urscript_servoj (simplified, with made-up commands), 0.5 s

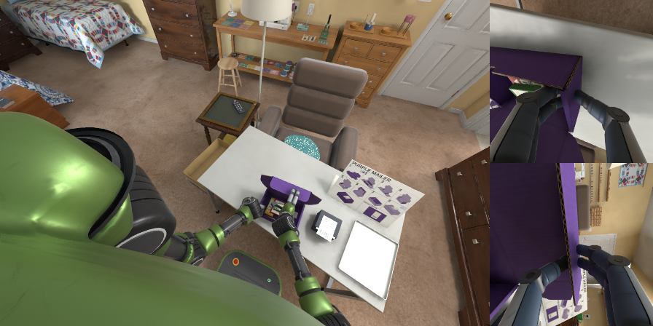R joints -38 -9 83 -37 -45 58, 532 -39 933, 99 -1 -12, 12 0 99, 0, tips 0 -1 142, 12 14 146, -12 14 147. L joints -23 -8 75 -35 -58 -47, 440 107 777, 38 -31 -87, 14 95 -28, 4, tips 0 11 144, 12 -10 146, -12 -10 146. Torso joints 791. Base. Camera 92 30 1784, 49 24 -84, 44 -90 0
right: servoj([-0.6577, -0.1485, 1.4519, -0.6425, -0.7860, 1.0122])
right: rq_move(255)
right: set_thumb([0.000, -0.001, 0.142])
right: set_index([0.012, 0.014, 0.146])
right: set_middle([-0.012, 0.014, 0.147])
left: servoj([-0.3967, -0.1402, 1.3164, -0.6115, -1.0209, -0.8219])
left: rq_move(247)
left: set_thumb([0.000, 0.011, 0.144])
left: set_index([0.012, -0.010, 0.146])
left: set_middle([-0.012, -0.010, 0.146])
set_torso([0.791])
set_base([0.000, 0.000, 0.0000])

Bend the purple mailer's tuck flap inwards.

right: servoj([-0.6529, -0.1468, 1.4456, -0.6268, -0.7873, 0.9971])
right: rq_move(242)
right: set_thumb([0.000, -0.006, 0.142])
right: set_index([0.012, 0.019, 0.146])
right: set_middle([-0.012, 0.019, 0.147])
left: servoj([-0.3971, -0.1385, 1.3099, -0.6107, -1.0175, -0.8219])
left: rq_move(255)
left: set_thumb([0.000, -0.010, 0.133])
left: set_index([0.012, 0.008, 0.137])
left: set_middle([-0.012, 0.007, 0.137])
set_base([0.000, 0.000, 0.0001])
